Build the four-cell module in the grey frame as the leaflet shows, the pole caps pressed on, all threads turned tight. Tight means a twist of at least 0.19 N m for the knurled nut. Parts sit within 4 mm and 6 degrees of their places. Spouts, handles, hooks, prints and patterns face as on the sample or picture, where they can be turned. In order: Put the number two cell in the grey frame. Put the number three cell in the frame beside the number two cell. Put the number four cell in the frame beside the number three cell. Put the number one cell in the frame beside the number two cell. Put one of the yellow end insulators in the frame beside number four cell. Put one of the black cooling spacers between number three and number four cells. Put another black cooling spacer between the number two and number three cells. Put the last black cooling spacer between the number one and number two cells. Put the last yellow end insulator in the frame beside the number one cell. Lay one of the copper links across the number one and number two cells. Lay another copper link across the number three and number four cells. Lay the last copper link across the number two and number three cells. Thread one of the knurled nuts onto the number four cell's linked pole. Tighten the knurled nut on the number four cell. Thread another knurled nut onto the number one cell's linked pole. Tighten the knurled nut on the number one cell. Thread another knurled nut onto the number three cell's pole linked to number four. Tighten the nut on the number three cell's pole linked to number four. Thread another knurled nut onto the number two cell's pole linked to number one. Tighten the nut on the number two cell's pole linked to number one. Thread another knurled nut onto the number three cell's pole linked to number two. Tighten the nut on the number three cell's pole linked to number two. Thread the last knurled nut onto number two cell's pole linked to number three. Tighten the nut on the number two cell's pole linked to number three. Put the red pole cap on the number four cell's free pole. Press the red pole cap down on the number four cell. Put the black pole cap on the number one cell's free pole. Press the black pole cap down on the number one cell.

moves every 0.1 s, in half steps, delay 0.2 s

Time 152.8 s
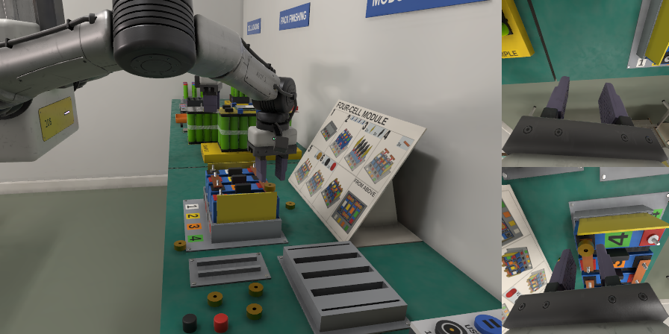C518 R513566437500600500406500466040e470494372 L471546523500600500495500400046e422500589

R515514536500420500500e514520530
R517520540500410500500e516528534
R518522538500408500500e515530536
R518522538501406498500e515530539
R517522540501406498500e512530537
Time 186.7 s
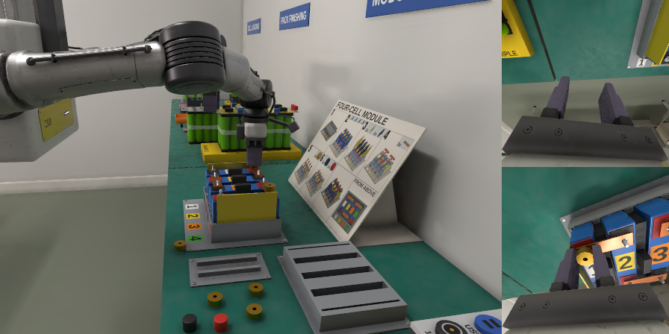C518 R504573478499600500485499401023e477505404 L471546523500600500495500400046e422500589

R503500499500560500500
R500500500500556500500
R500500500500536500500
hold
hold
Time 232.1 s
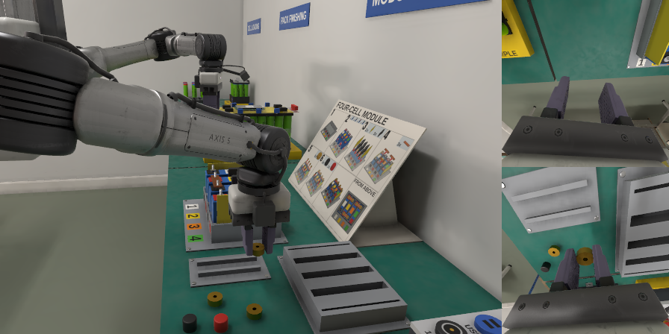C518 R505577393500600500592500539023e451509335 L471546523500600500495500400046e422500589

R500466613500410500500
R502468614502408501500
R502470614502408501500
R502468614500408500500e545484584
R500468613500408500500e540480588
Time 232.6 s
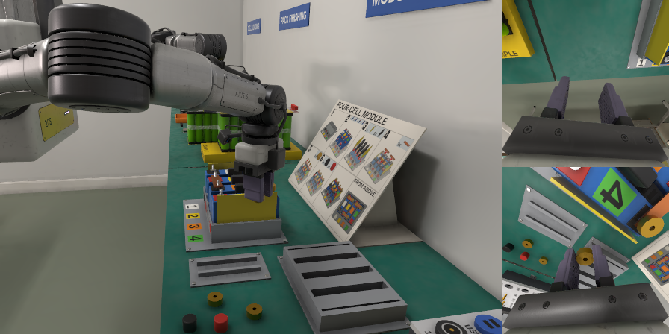C518 R506568420500600500540500592023e464504353 L471546523500600500495500400046e422500589

R503468612500408500500e536490588
R503472609501410498500e530492586
R500476605503414499500
R501488594502424501500
R502506578500436500500
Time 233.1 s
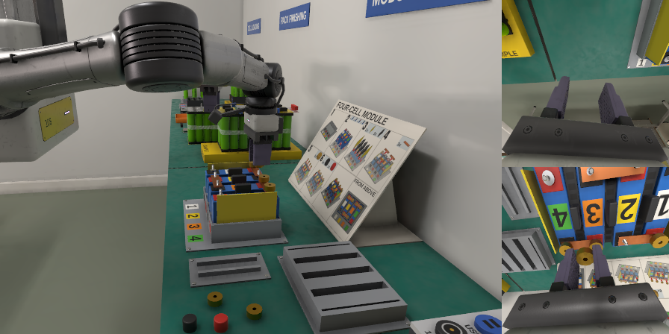C518 R507560453500600500452500588023e473501377 L471546523500600500495500400046e422500589

R501524553500454500500
R500536533500472500500
R500532514501488498500e503510517
R499522504501496498500e501504506
R500510500
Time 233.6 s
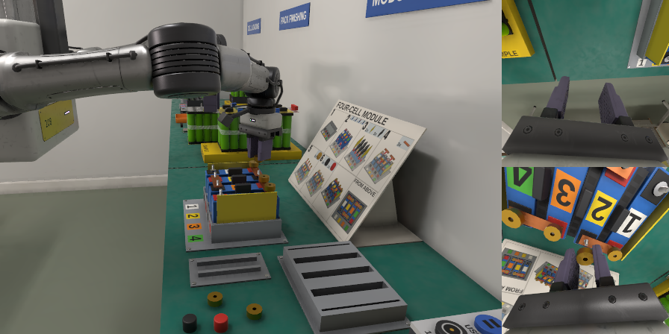C518 R507566464500600500428500569023e476506389 L471546523500600500495500400046e422500589

hold
hold
R500506500
R500512500499498502500
R500514500
R500512500500498500500
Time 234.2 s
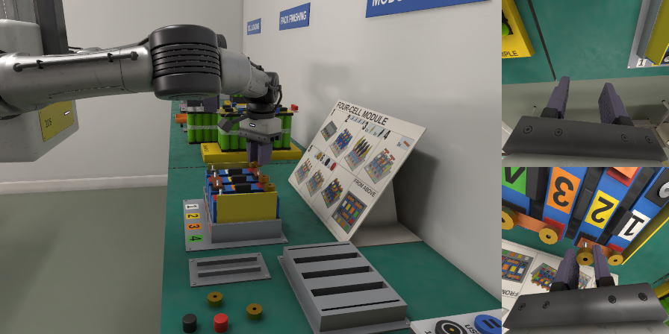C518 R507569464500600500427500569023e476507390 L471546523500600500495500400046e422500589

R500512500
R501510498
R500510500
R500508500
R500506500
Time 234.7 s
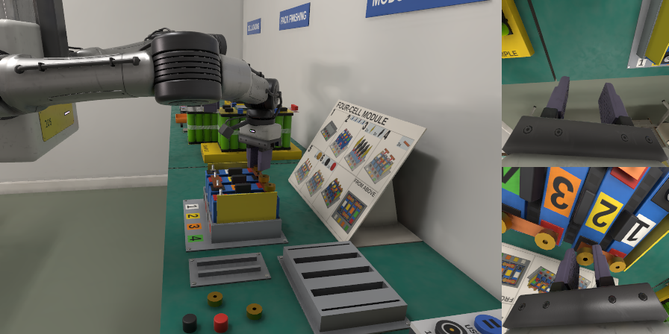C518 R507572464499600500426500568023e477509390 L471546523500600500495500400046e422500589

hold
hold
R500504500500550500500
R500504500500600500500e499490502
R500504500500618500500
R500504500498620499500
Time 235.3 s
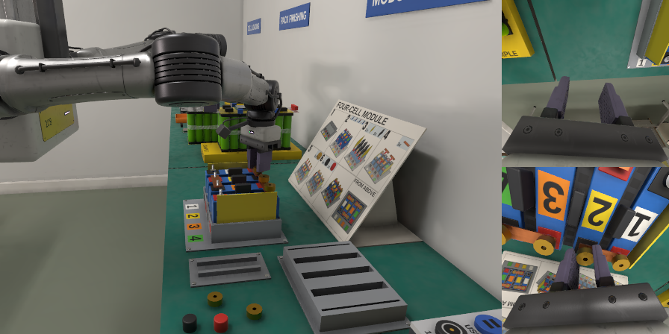C518 R507572464499600500455500589023e477508390 L471546523500600500495500400046e422500589

R500504500498622499500e499490504
R500504500500624500500
R500504500500622500500e498484506
R500504500499620502500
R500504500499622502500
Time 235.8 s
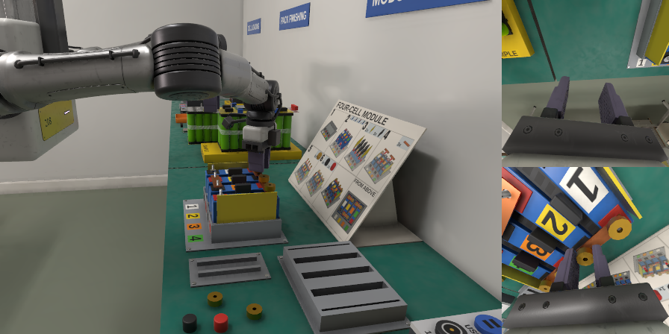C518 R507572463500600500568500573023e476505391 L471546523500600500495500400046e422500589

R500504500498624499500e498486506
R500504500498622499500
R500504500500620500500e499486509
R500504500500620500500
R502504501500622500500e498484511
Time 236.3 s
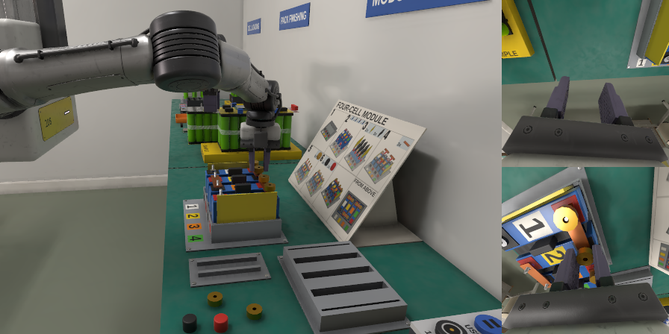C518 R507572463500600500595500470023e476502392 L471546523500600500495500400046e422500589

R502504501500622500500
R502504501498622499500e497482512
R502504501497622501500e496480514
R502504501500622500500
R502504501500622500500e496480514
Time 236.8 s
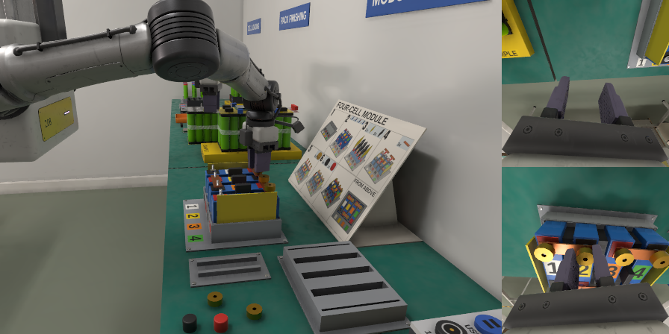C518 R507572464499600500525500403023e475497395 L471546523500600500495500400046e422500589

R502504501498622499500
R500504500498620499500e495478516
R500504500498620499500
R500504500500622500500e493474522
R500504500500614500510
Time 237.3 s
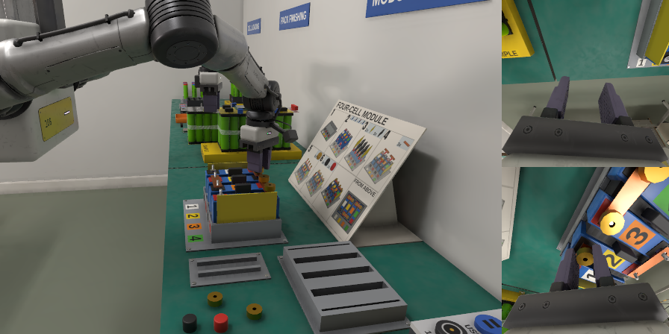C518 R507572464499600500424499435023e474491398 L471546523500600500495500400046e422500589

R500504500498572499500
R500504500498528499500
hold
hold
hold
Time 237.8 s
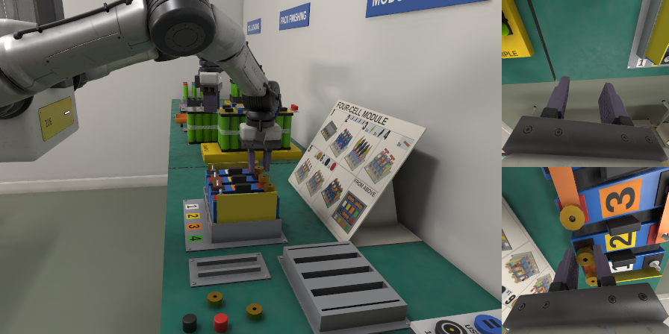C518 R507573464500600500401499485033e473488401 L471546523500600500495500400046e422500589

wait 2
R500500500500450500500e509526479
R500500500502400501500
R501502498502380501500
R501500498500380500500e505524484
R500500500500380500500
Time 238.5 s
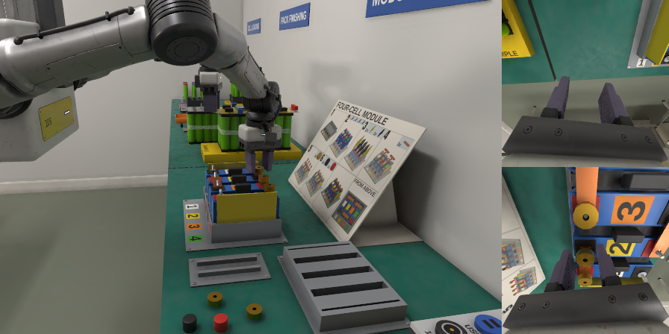C518 R507573464499600500419499442033e474494396 L471546523500600500495500400046e422500589

R500500500500380500500e504518491
R500500500500380500500
R500500500502380501500e503514492
R500500500502378501500
R500500500500378500500
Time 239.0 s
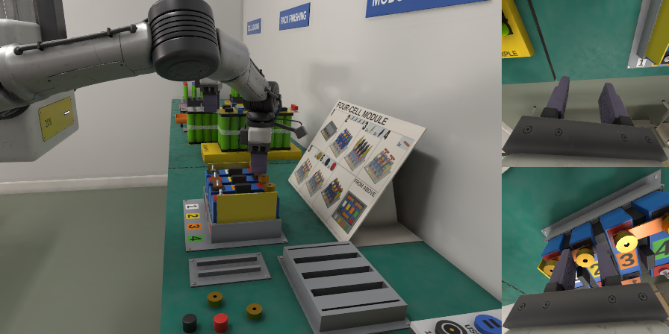C518 R507573464500600500517500401033e475499393 L471546523500600500495500400046e422500589

R500502500500380500500e503520492
R500502500500380500500
R500500500500380500500e501508496
R500498500502380501500
R500500500502380501500
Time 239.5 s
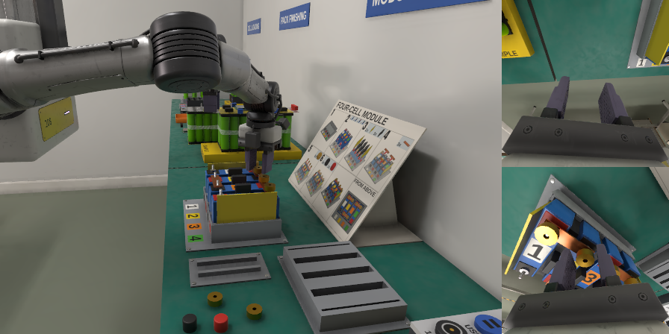C518 R507573463500600500596500473033e476504392 L471546523500600500495500400046e422500589

R500502500500378500500e501510496
R500500500501378498500
R499498502500380500500
R500500500500380500500e501510498
R500500500500380500500
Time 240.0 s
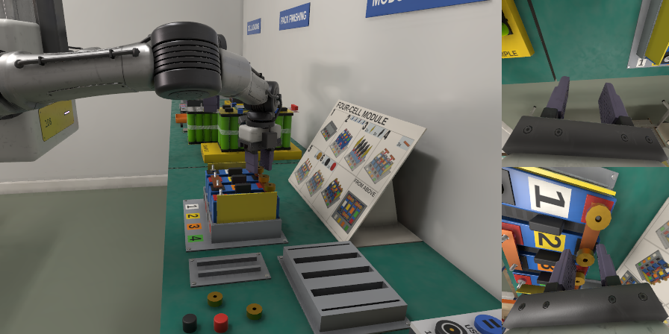C518 R507573463500600500566500575033e477507390 L471546523500600500495500400046e422500589

R500500500502380501500e501508498
R500500500502380501500
R500500500500378500500e501510498
R500500500500388500483
R502500501500430500500
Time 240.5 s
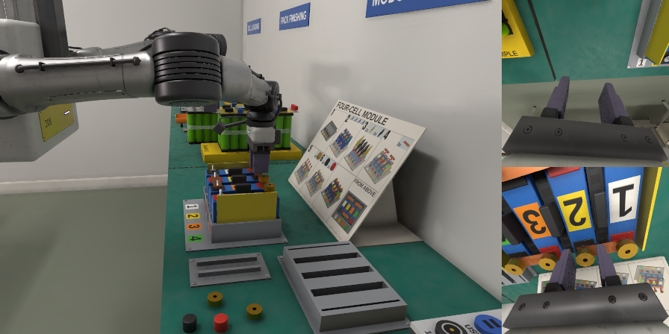C518 R507573463499600500461500592033e477510390 L471546523500600500495500400046e422500589

R500502500500474500500
R500500500
hold
hold
hold
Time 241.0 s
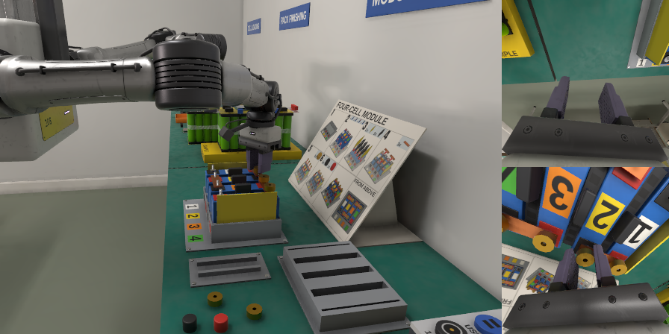C518 R507573464499600499426500567024e477511390 L471546523500600500495500400046e422500589

hold
R500500500500550500490e499490502
R500500500500600500500
R500500500500620500500e499488502
R500500500500620500500
R500500500498620499500e499488504
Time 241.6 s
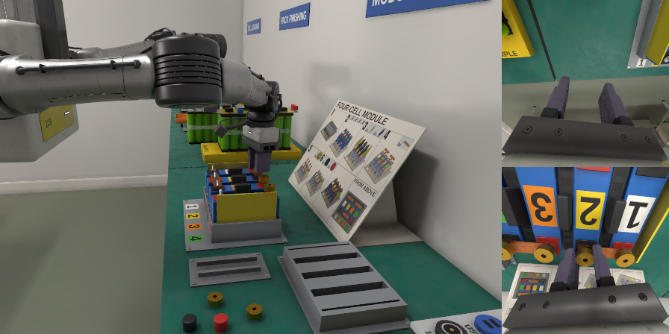C518 R507573464499600500476500597024e477509390 L471546523500600500495500400046e422500589

R500500500498620499500
R500500500500620500500e499488504
R500500500500622500500
R500500500497622501500e498486506
R500500500499622502500
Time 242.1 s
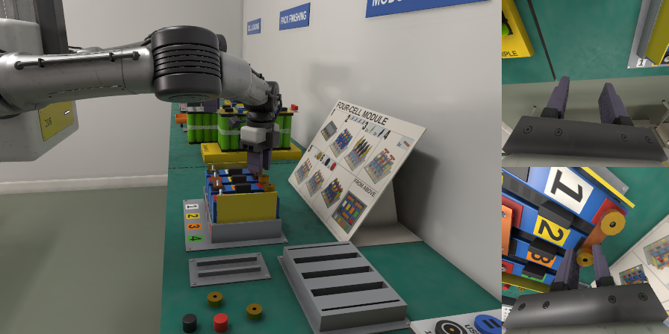C518 R507573463500600500577500564023e476506390 L471546523500600500495500400046e422500589

R499500502500622500500e498486506
R500500500500620500500
R502500501500620500500e499486509
R502500501500620500500
R502500501500622500500e497482508
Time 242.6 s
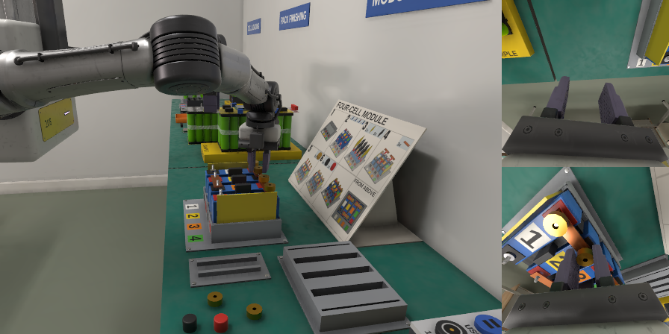C518 R507573463500600500591500459023e476503392 L471546523500600500495500400046e422500589

R502500501500622500500
R502500501500620500500e498482511
R502500501499620502500
R502500501499620502500e497482512
R502500501498620499500
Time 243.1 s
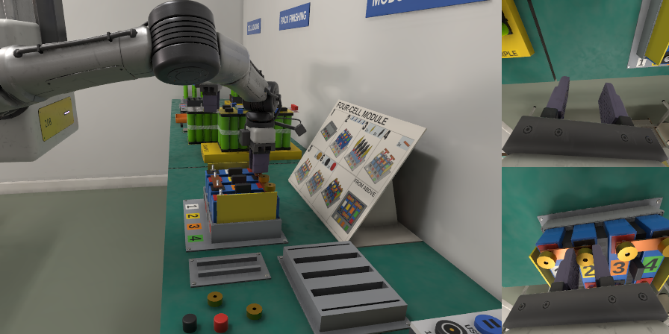C518 R507573464499600500491500400023e475498394 L471546523500600500495500400046e422500589

R502500501498620499500e494476513
R503500499498622499500
R501500498498620499500e495476516
R501500498498612499510
R501500498500572500500
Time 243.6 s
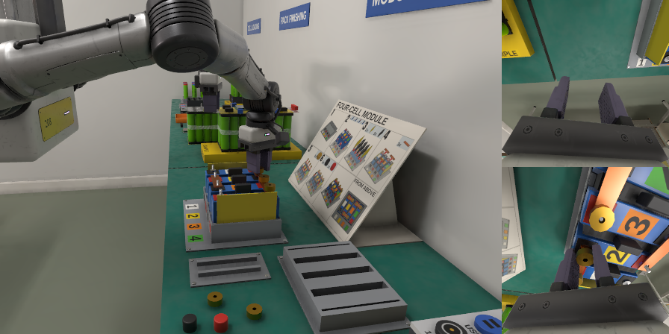C518 R507573464500600500411500455023e474493397 L471546523500600500495500400046e422500589

hold
R500500500500504500500
hold
hold
hold
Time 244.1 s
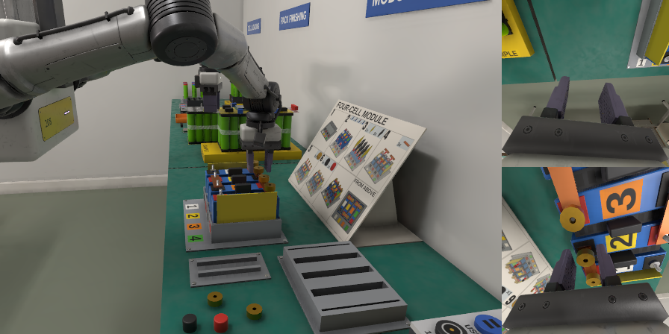C518 R507573464500600500401500485033e474491398 L471546523500600500495500400046e422500589

hold
R500500500500450500500e501504498
R500500500500400500500
R500500500500380500500
R500500500500380500500e506524487
R500500500500380500500
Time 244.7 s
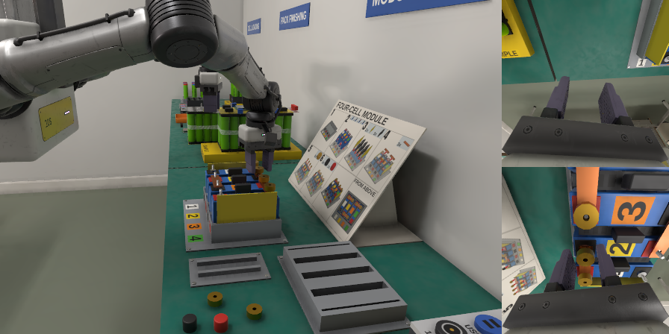C518 R507573464500600500419500442033e475494396 L471546523500600500495500400046e422500589

R500498500500380500500e504518491
R500500500500380500500
R500500500500380500500e503516492
R500502500500378500500
R500500500502378501500e503516495
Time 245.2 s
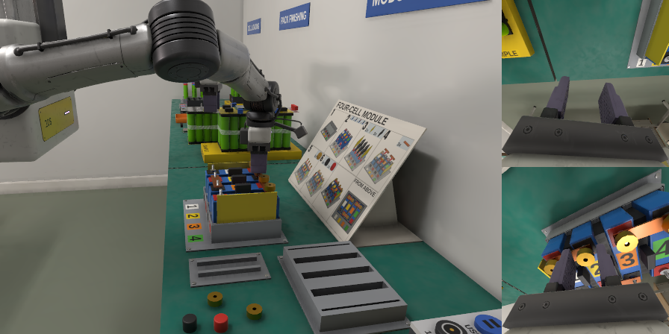C518 R507573464500600500517500401033e476500393 L471546523500600500495500400046e422500589

R500500500502380501500
R500500500500380500500e502514494
R500500500500380500500
R500498500500380500500e501508496
R500500500500380500500
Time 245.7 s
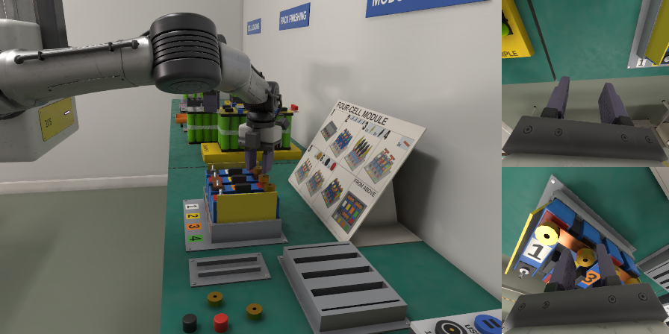C518 R507573464499600500599501484033e476504391 L471546523500600500495500400046e422500589

R500500500500380500500
R500502500500380500500e501510496
R500500500502378501500
R500498500502378501500e501508496
R501500498500380500500
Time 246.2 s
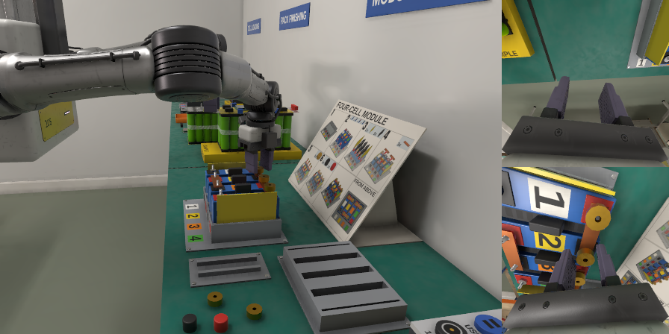C518 R507573464500600500566501575033e477507390 L471546523500600500495500400046e422500589

R500500500501380498500e501508498
R500502500502380501500
R500500500500380500500e501510498
R500500500500388500483
R500498500500430500500
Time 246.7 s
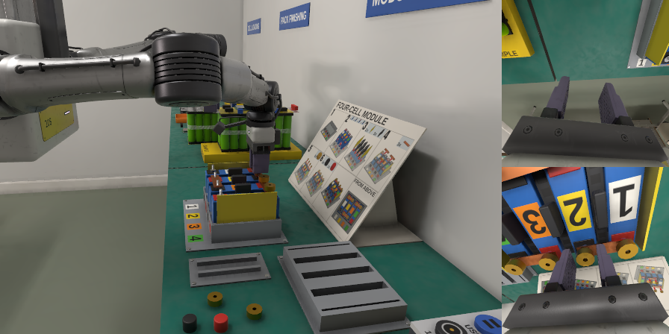C518 R507573463499600500461500592033e477510389 L471546523500600500495500400046e422500589

R500500500500474500500
hold
hold
hold
hold
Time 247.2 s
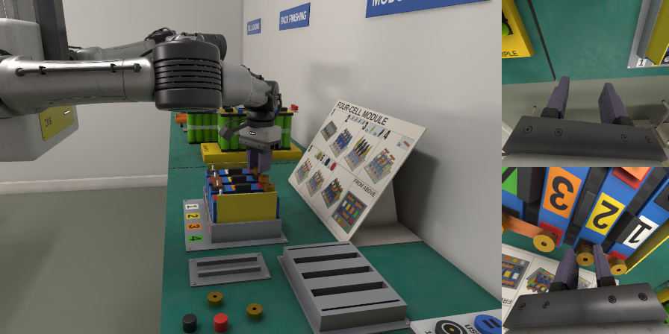C518 R507573464500600499426500567025e477511389 L471546523500600500495500400046e422500589

hold
R500502500500550500490e499490502
R500502500500600500500
R500502500500620500500e499490502
R500502500500620500500
R500502500498620499500e499490504
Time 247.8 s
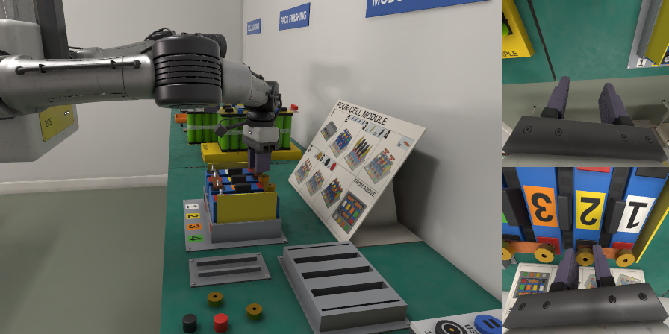C518 R507573464499600500487500599024e477509390 L471546523500600500495500400046e422500589

R500502500498620499500
R500502500500622500500e499488504
R500502500500620500500
R500502500499620502500e498486506
R500502500499620502500
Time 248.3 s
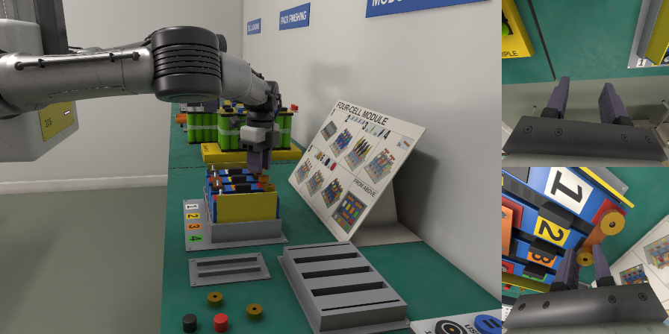C518 R507573464500600500577500564024e476506390 L471546523500600500495500400046e422500589

R500502500500622500500
R500500500498622499500e498486503
R500500500498620499500
R500500500500620500500e499484509
R500500500500622500500
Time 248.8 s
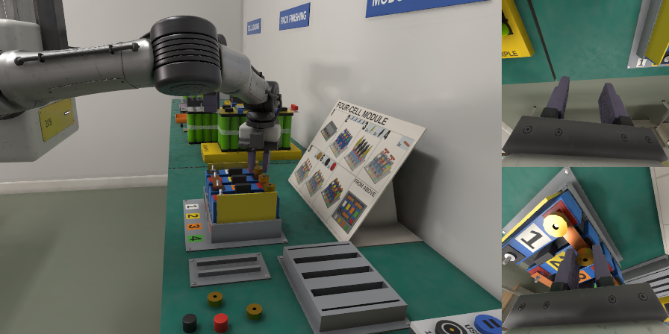C518 R507573464499600500591500459023e476503392 L471546523500600500495500400046e422500589

R500500500498622499500e497482508
R500500500498620499500
R500500500500620500500e496480509
R500500500500620500500
R500500500500620500500e497480512
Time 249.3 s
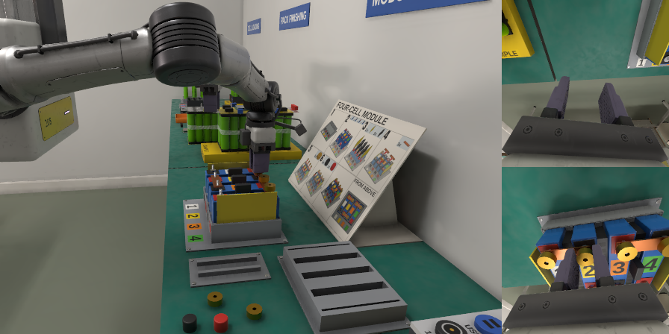C518 R507573464500600500502500400023e475499393 L471546523500600500495500400046e422500589

R500500500500620500500
R500500500497620501500e495476516
R500500500497622501500
R500500500500614500510e495478516
R500500500500570500500
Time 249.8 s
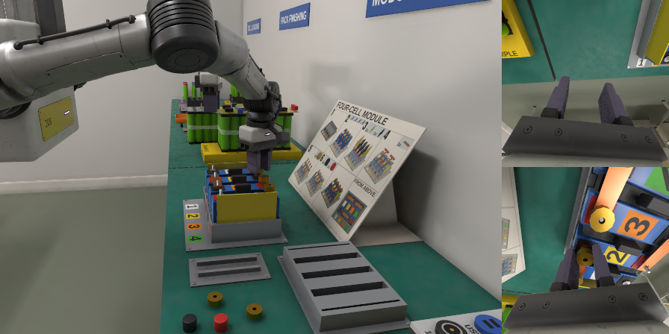C518 R507573463499600500411499455023e474493397 L471546523500600500495500400046e422500589

R500500500500526500500
hold
hold
hold
hold
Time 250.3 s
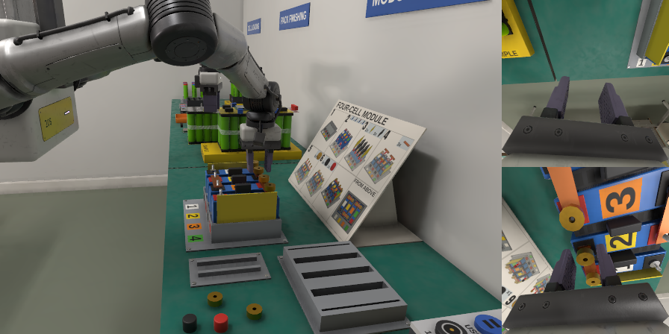C518 R507573464499600500401499485033e474491398 L471546523500600500495500400046e422500589

hold
hold
hold
R500502500
R499502502
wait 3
R500500500500450500500
R500500500500400500500e505518489
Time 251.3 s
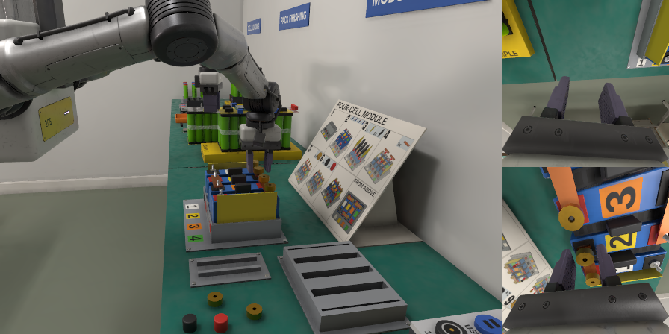C518 R507573464499600500401499485033e474491398 L471546523500600500495500400046e422500589

R501500498500380500500
R500500500500380500500e505520489
R500500500500380500500
R500498500502378501500e504518491
R500500500502380501500
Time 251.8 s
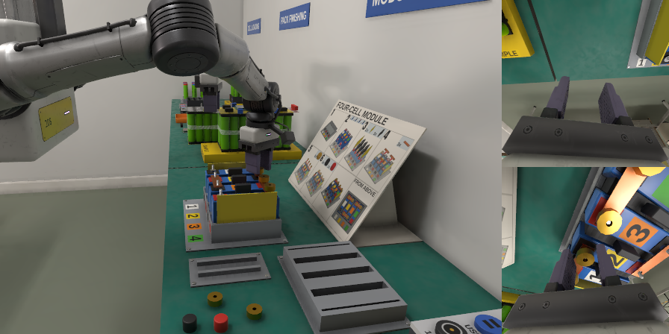C518 R507573464500600500452500412033e475497395 L471546523500600500495500400046e422500589

R500500500500380500500
R500500500500380500500e503516492
R500500500500378500500
R500500500500378500500e502514494
R500502500502380501500
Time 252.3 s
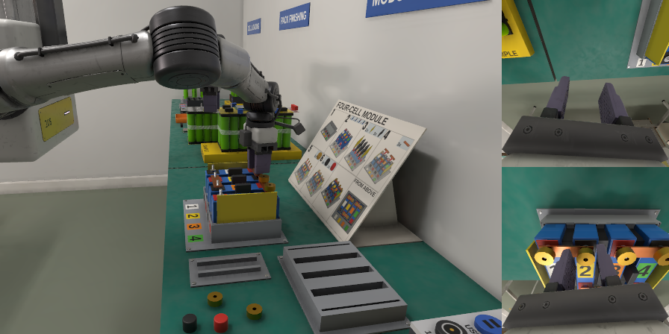C518 R507573464499600500558500419033e476502392 L471546523500600500495500400046e422500589

R500500500502380501500e502512497
R500500500500380500500
R500498500500380500500e501508498
R500500500500380500500
R500500500503380499500e502512497
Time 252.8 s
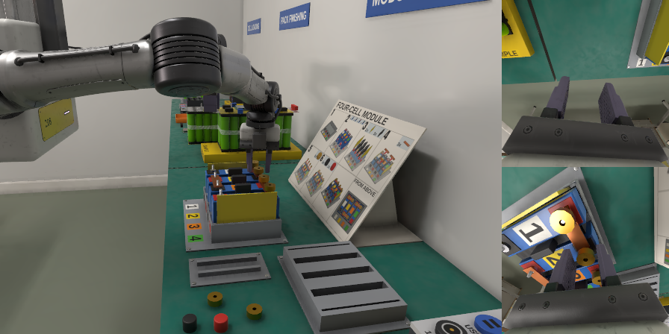C518 R507573464499600500596501528033e476506391 L471546523500600500495500400046e422500589

R500500500502380501500
R500500500500380500500e501510498
R500500500500380500500
R500500500500378500500e501510498
R500500500500378500500
